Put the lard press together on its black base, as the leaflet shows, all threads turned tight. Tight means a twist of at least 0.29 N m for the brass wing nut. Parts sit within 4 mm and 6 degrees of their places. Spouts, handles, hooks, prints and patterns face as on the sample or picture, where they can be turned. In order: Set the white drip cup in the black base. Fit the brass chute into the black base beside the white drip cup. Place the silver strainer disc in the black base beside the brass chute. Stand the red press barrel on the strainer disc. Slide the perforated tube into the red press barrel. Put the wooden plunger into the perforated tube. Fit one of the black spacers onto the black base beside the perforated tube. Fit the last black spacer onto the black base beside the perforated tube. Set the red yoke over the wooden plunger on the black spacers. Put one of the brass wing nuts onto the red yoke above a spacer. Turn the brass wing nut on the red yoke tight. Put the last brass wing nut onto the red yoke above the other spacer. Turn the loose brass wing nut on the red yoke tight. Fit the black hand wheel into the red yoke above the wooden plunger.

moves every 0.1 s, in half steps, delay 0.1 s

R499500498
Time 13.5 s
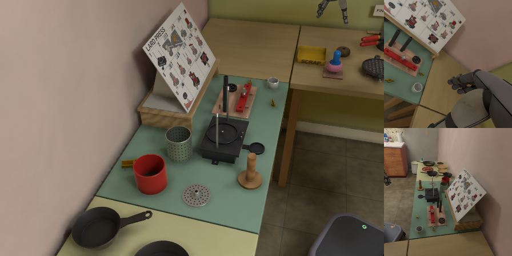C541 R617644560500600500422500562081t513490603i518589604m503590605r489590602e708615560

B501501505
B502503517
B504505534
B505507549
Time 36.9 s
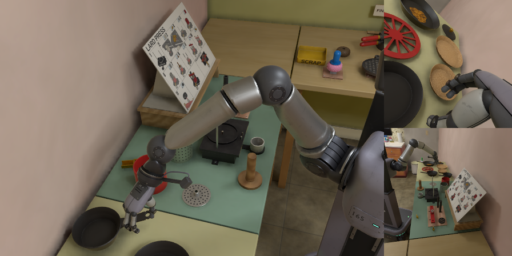C541 R459696388500600500425500434039t513514605i520565605m505565605r491534555e540619420

R483504563499546503500
R483504563498544504500
R483504563498544504500
R481504564497546502500
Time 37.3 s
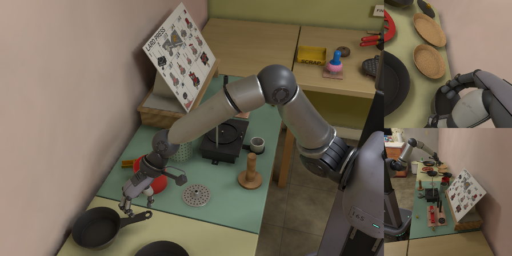C541 R455697399498600499410498457039t512514605i520565605m505565605r491534555e541618418

R482504561497546502500
R482504561497546502500
R483504563498544504500
R483504563496546505500
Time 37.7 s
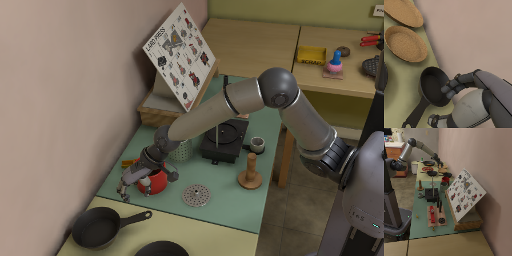C541 R452698410497600497401496485039t512514605i520565605m505565605r491534555e541619414

R483502563495546503500
R483502563497546502500
R482504561497544502500
R482504561497544502500
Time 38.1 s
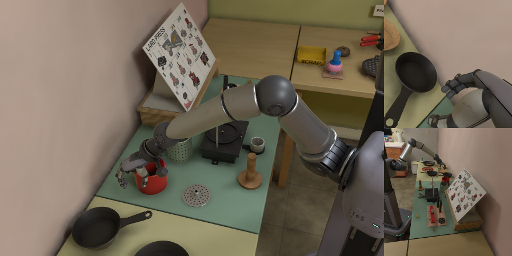C541 R448699422494600496401495513039t512514605i520565605m505565605r491534555e538621408

R482504561495544503500
R483502563495546503500
R483504563495546503500e465546460
R483504563495546503500
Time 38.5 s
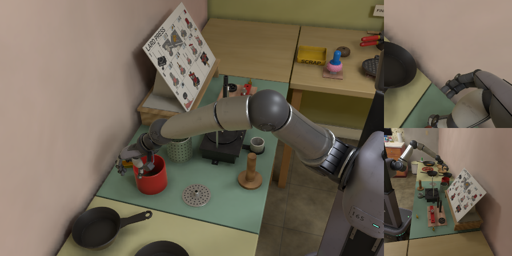C541 R445700433491599495409494540039t512514605i520565605m505565605r491534555e533628402

R482506561494546502500
R483506563494544502500
R483508563494544502500
R483508563495544503500
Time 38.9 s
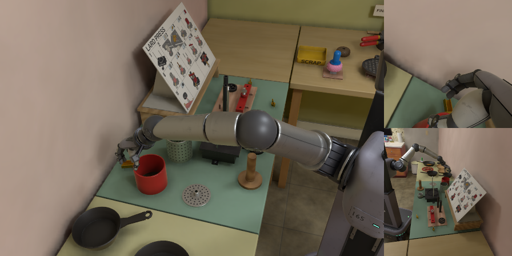C541 R441701444489599494423496564039t512514605i520565605m505565605r491534555e526637398

R483512563492546503500
R483514563492546503500
R484514560492544503500
R491510541497530502500
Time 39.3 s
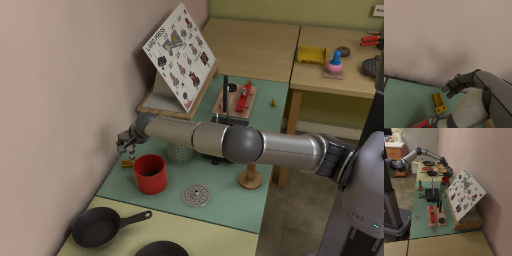C541 R437704456486599492444498583039t512514605i520565605m505565605r491534555e519648400

hold
hold
hold
R502498499
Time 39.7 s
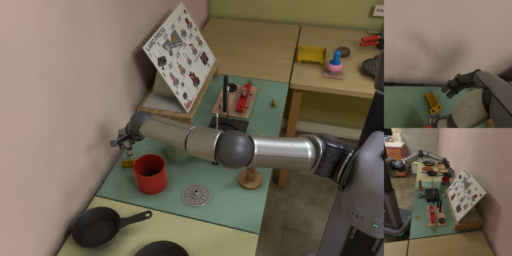C541 R436705459484599493453499588039t512514605i520565605m505565605r491534555e517650401

R499502503500502500500
R495516515497512499500
R490532532497524499500
R486548549497534499500
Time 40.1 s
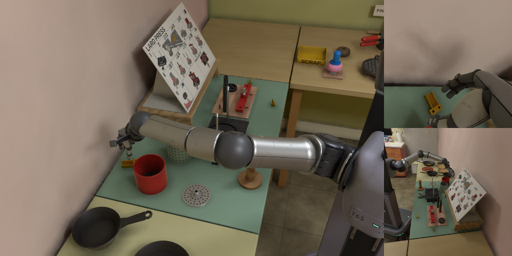C541 R435706461484598493456500590039t512514605i520565605m505565605r491534555e515654403

R481558557496540500500
R481566559494544499500
R482572558494544499500
R488572548497534499500
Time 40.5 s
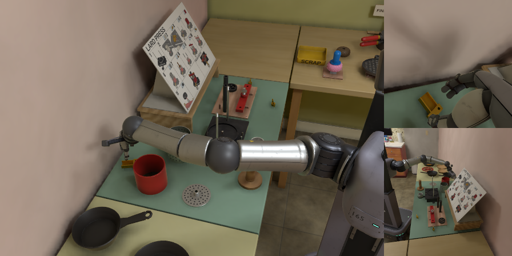C541 R432717471484598494479502598039t512514605i520565605m505565605r491534555e510668415

R493568533498524501500
R496558517
R502550506
R503542501
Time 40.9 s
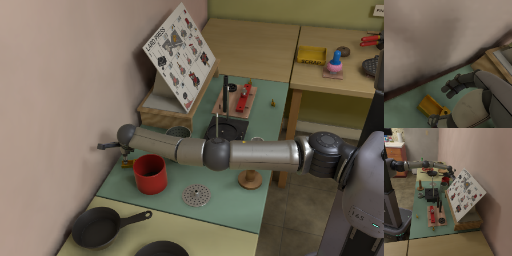C541 R430729477483598495493503600039t512514605i520565605m505565605r491534555e509678425

R502536499500500500500
R502522499
hold
hold
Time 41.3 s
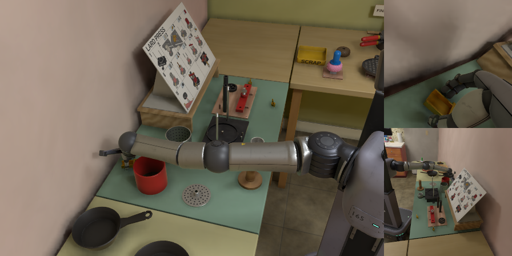C541 R430735477483598496494503600039t512514605i520565605m505565605r491534555e509681427

R503498498
hold
Rt500504500i500495500m500496500
Rt500505500m500495500
Ri500495500m500495500
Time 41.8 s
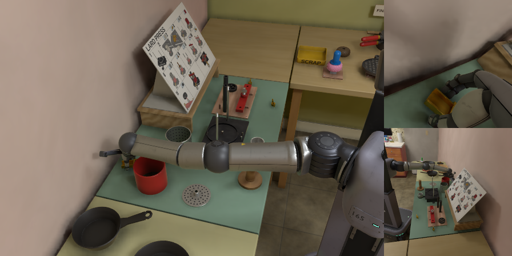C541 R430735477483598496494503600033t512516605i520561605m505562605r491534555e509681427

Rt500505500i500494500m500495500
Rt500505500i500495500m500495500
Ri500494500m500495500
Rt500501500i500499500m500499500
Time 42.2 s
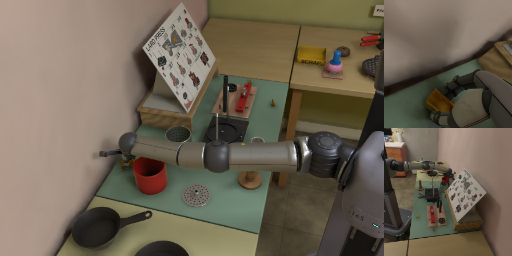C541 R430735477483598496494503600025t512520605i520557606m505557606r491534555e509681427

Rt501509498i499496499m500497499
Rt502518495i498492497m500493497r500500498
Rt502523493i498489497m499490496
R502494499i499489497r500500497
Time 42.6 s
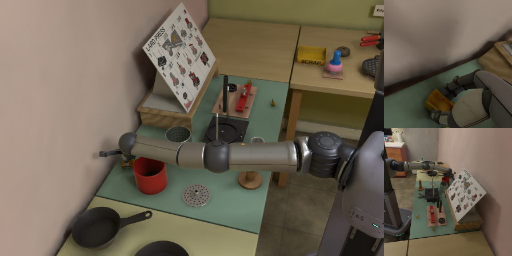C541 R430736477483598495494503600022t512521604i520556605m505557605r491534554e509681426

R503470498t502522493i499488497m499490496
R502442496r500500498
R504410483500494500500i498488496r500500498
R503388467500484500500e501434450
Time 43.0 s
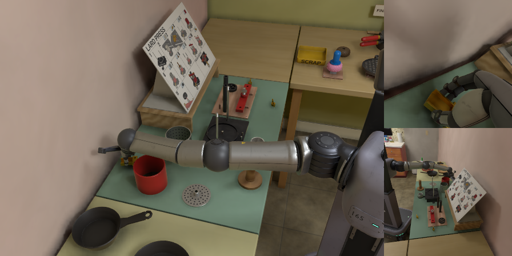C541 R430728476483598495493504600022t512522605i520556606m505557605r491534551e509676424

R503386448500472500500r500501498
R502396432501462502500
R505418421501456502500r500501498
R505436419501454502500
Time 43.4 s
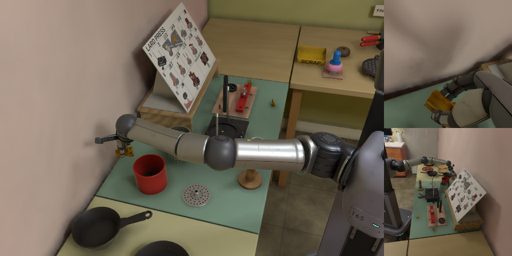C541 R430709465484598492472503596022t512521605i520555605m505556605r491535549e511662411

R510454418500454500500
R510464418502454499500r500501499
R514472418502454499500
R514478418500454500500
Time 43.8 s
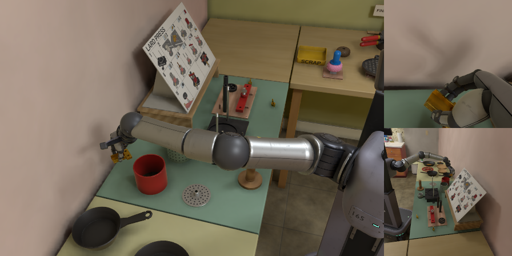C541 R431703450487598488446503584022t512521605i520555605m505556605r491536547e517651401

R520482419499452498500e534450471
R521486421499452498500e537450479
R523488420500454500500
R525492420500454500500
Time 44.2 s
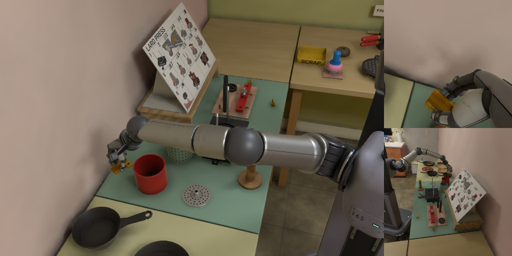C541 R435700436491598485424503565022t512521605i520555605m505556605r491536547e524642397

R528492421500454500500
R532494423500452500500
R535492424500452500500
R537492424500454500500
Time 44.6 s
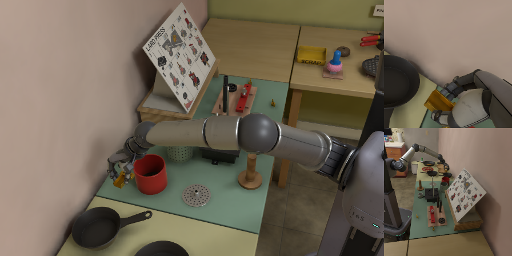C541 R440700422496598483409503541022t512521605i520555605m505556605r491536547e530632398

R540492425499454498500
R541494427499454498500
R543494430499454498500e529464527
R546494431500454500500e529468527
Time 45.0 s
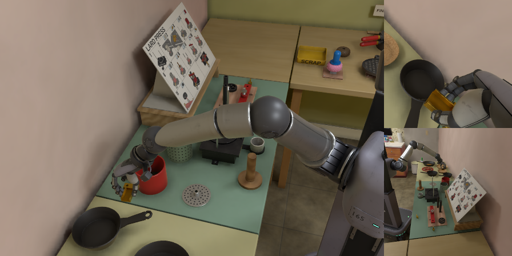C541 R447699409501598483401504513022t512521605i520555605m505556605r491536547e536625402

R549492431498454501500e528470530
R550492433498452501500
R551492435500452500500
R552494436500454500500
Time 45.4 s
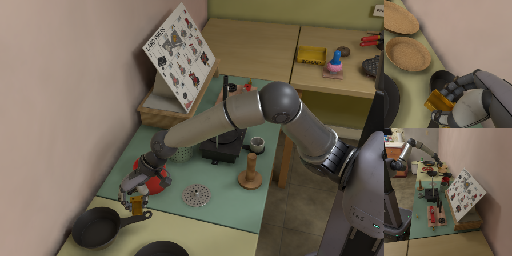C541 R455698397506598483401503484022t512521605i520555605m505556605r491536547e541619407

R551494439500456500500
R548494446499462498500
R534494464499474498500
hold
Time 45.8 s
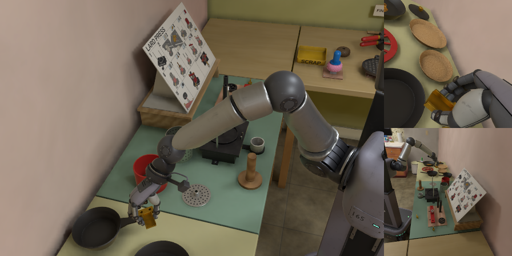C541 R464697387510598485408503461022t512521605i520555605m505556605r491536547e544617411

R507498496500496500500
hold
hold
hold
B502502495
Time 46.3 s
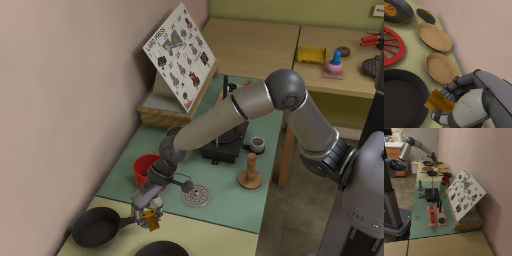C541 R464697387510598485409503460022t512521605i520555605m505556605r491536547e544617412

B505505485
B508508474
B512510464
B515513455
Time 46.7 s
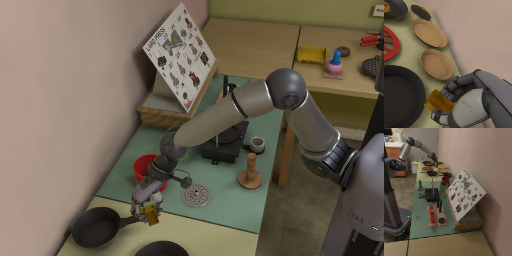C541 R463697394509598485406503466022t512521605i520555605m505556605r491536547e545617413

B518516446
B520518438
B523520432
B525521427
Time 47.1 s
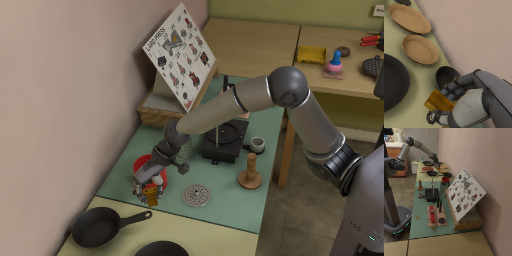C541 R463697411506598483401503484022t512521605i520555605m505556605r491536547e546617415

B526522423
B527523421
R500498500 B527523420
B527522420
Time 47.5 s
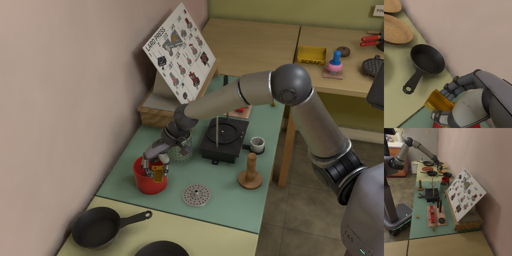C541 R467697433502598482400503507022t512521605i520555605m505556605r491536547e549617417

B526522422
B525521426
B523520431
B521518437
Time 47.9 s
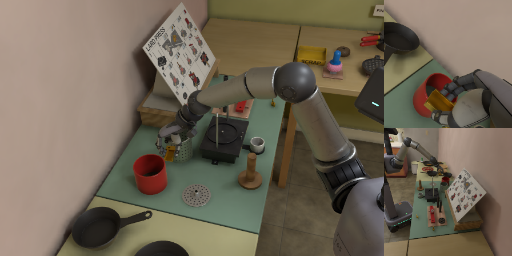C541 R475697452498598482405504529022t512521605i520555605m505556605r491536547e552617419

B518516444
B516514453
B512511462
B509508472
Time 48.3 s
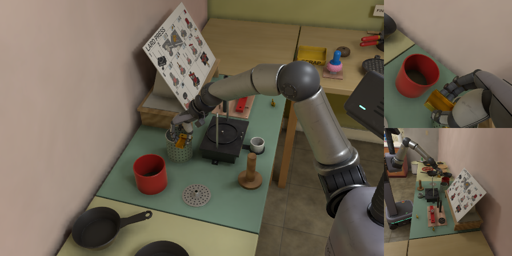C541 R483697464496598483410504543022t512521605i520555605m505556605r491536547e554617420

B506505482
hold
hold
hold
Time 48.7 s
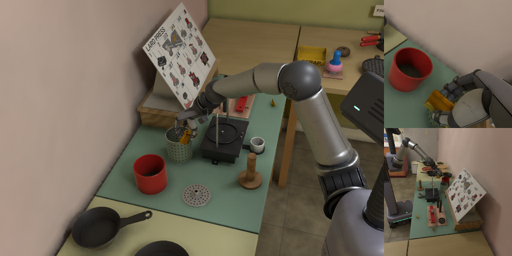C541 R485697466495598483411504546022t512521605i520555605m505556605r491536547e554617420

Rt501522493
hold
hold
R491498520500486500500
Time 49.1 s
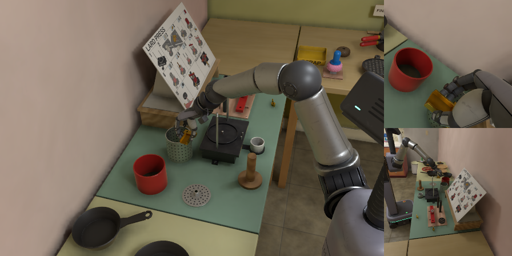C541 R485697466495598483411504546022t511522604i520555605m505556605r491536547e554617420

R483500541500472500500
R478502563500460500500
R480504574500456500500
R487502577500456500500
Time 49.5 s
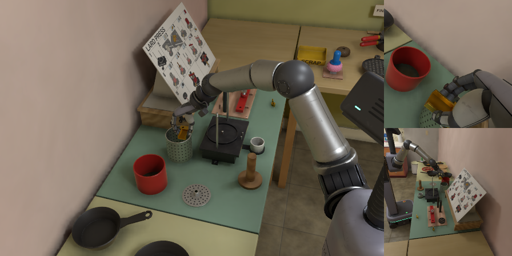C541 R481698476499598482404504527022t511522604i520555605m505556605r491536547e552623432

R496500576500454500500
R511500574498454501500
R524502572498454501500t504522493m500490497
R542502563500454500500
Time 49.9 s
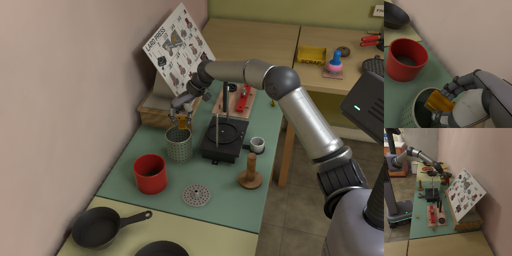C541 R482699489504598481400504498022t511522604i520555605m505557605r491536547e550637446

R555500553500454500500
R567498538500454500500
R574500527498456501500
R577502517498454501500
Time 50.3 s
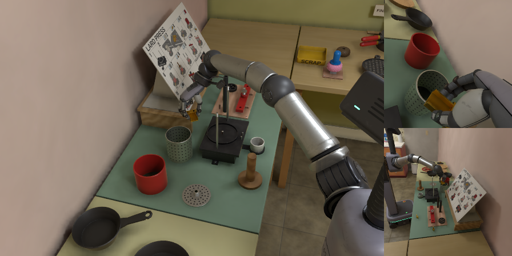C541 R493699498509598482405504470022t511521605i520555605m505556606r491536547e552649455

R577502510498454501500
R579502502498454501500
R581504496498454501500
R580506492498454501500
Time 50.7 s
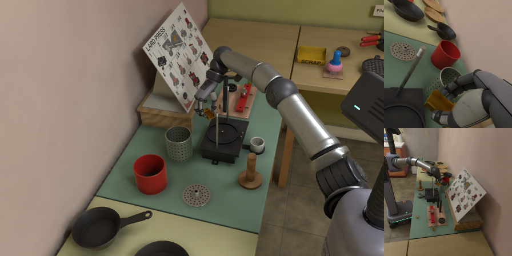C541 R507700500513598485417502445022t511521605i520555605m505556606r491536547e557652458

R579508490500454500500
R580510488500454500500e521486503
R579514486498454501500e519484500
R579518483498454501500e522480501
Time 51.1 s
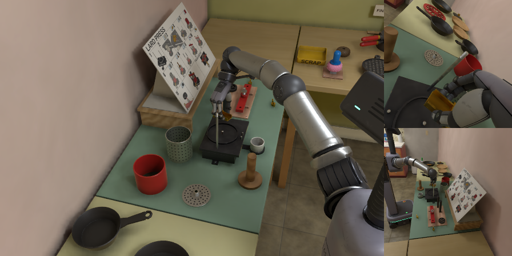C541 R521702499516598488436501423022t511521605i520555605m505556606r491536547e561650459

R579526483497454499500
R578538481500454500500
R574550482498456501500
R559560484500464500500
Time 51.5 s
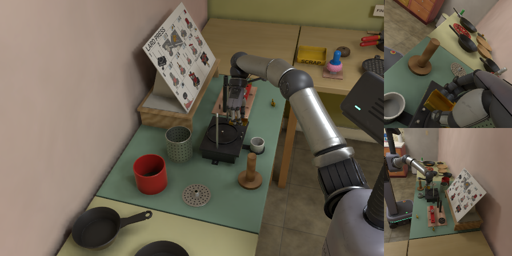C541 R535709496518598492460500409022t512521605i520555605m505556606r491536547e566646459

R539562490500476500500
R519544493500488500500
R507522496
hold
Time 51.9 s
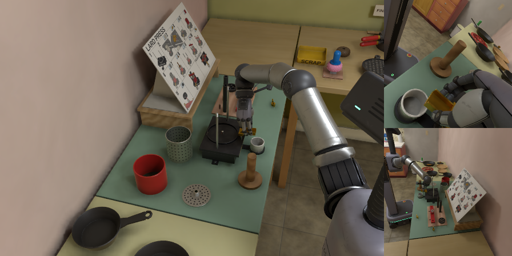C541 R540718495519598494470500405022t512521605i520555605m505556606r491536547e567648460

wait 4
R501496497
hold
hold
R501502497503502501500
R501508494506502501500e494490494
R501514494506502501500e489492493
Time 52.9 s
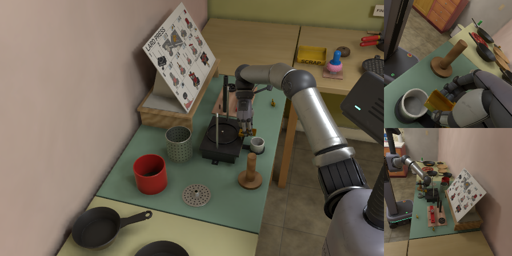C541 R540718495518598494469500405022t512521605i520555605m505556606r491536547e567647460

R501518494e485500495
R501522497e491510501
R501520497e495510503
R499514491
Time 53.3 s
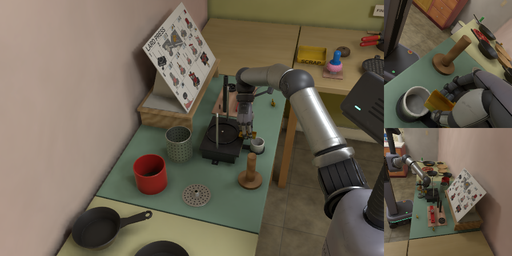C541 R540722495518598496469502405022t512521605i520555605m505556606r491536547e565647459

R498506485
R498500485
hold
Ri499490497m500493497
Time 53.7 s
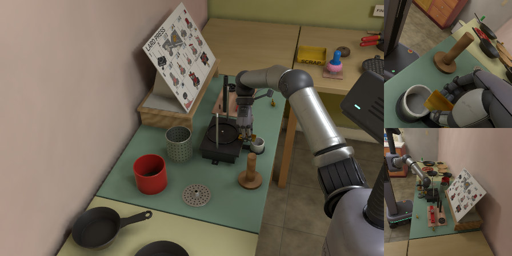C541 R540723493518598497469502405022t513520605i519554605m505554605r491536547e565646459

R500496493
hold
Rt501518495i500493498m500495498
Rt500506499i500498500m500498500
Rt500499500i500501500m500501500
Rt500498500i500502500m500502500
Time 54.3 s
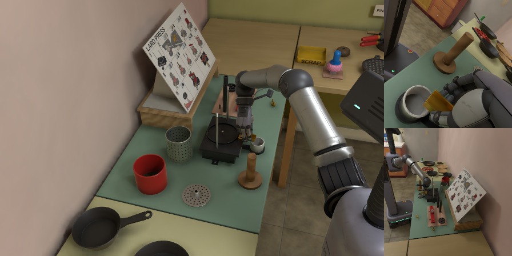C541 R540723493518598496469502405024t513518605i520554605m505554605r491536547e565646459

Rt500498500i500504500m500504500
Rt501498500i500505500m500505500
Rt501499499i500505500m500506500r500499503
Rt500501499i500504500r500499504
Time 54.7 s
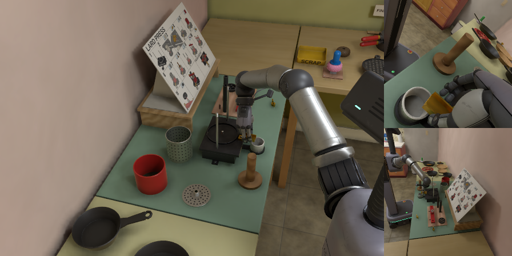C541 R540723493518598496469502405032t513514605i520559605m505558605r491536547e565646459

Rr500499505
Rt500502500r500499505
Rt500502500
hold
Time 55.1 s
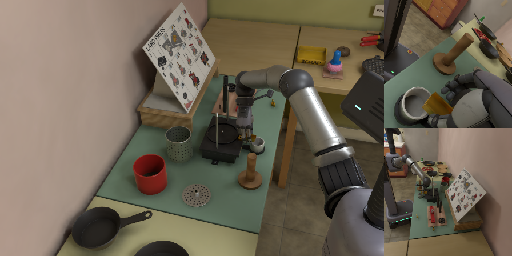C541 R540723493518598496469502405035t513515604i520562605m505562605r491534554e565646459

R500498500t500503500r500500501
hold
hold
R500498500t499502500
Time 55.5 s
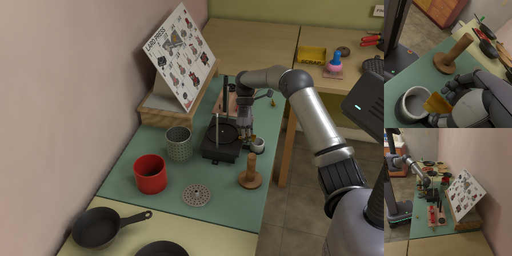C541 R540723493518598496469502405033t513516605i520562605m505562605r491534555e565646459

hold
R501498502
hold
R501500502
R502498503t500499500
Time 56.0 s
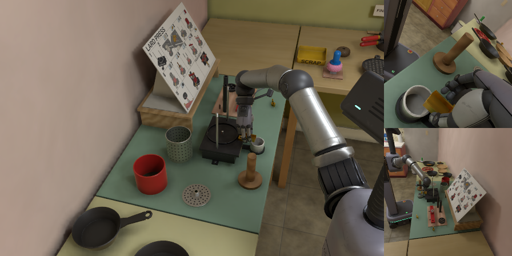C541 R540723494518598496469502405032t512517605i520562605m505562605r491534555e565647459

R504486502
R503474501
R501464497
R501464497
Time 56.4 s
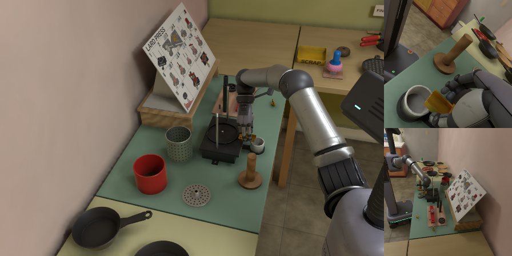C541 R541720494518598496469502405033t512517605i520562605m505562605r491534555e565646459

R501474497
hold
hold
R499498498
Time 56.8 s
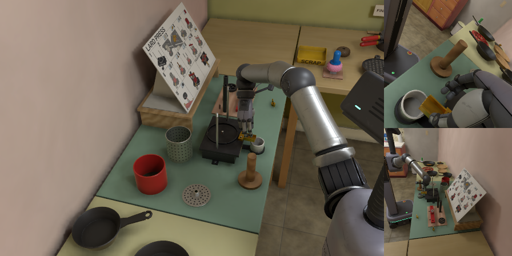C541 R541717494518598496469502405033t512517605i520562605m505562605r491534555e565644458

hold
R500498493501502502500t501503500i500497500m501497500
R503498475501508502500t501506499i500498500m500498500e498474482
R504496450504516502500t500503500i500498500m500498500e491448463
R490494421505526504500t500507499i500497500m500497500e473428439
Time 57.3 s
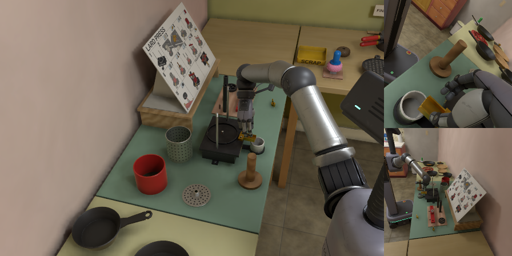C541 R541717492517598496466502406027t513520604i520560605m505560605r491534555e565640455

R466492401506534506500t500499500i500499500m500499500e457424421
R442492397506538506500e458432418
R425492401506540506500m500501500e469444425
R416494404506540506500
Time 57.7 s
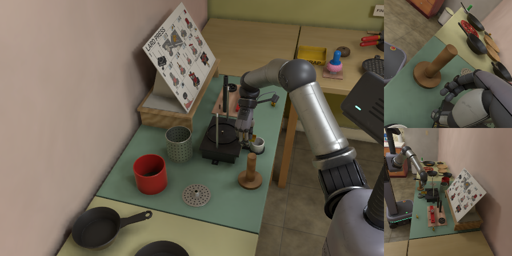C541 R534716476513599497448504415025t513521604i520558605m505558605r491534555e558627441

R412494409506540506500
R407494412504540507500
R403494414504540510500
R401500418504540510500e483480447
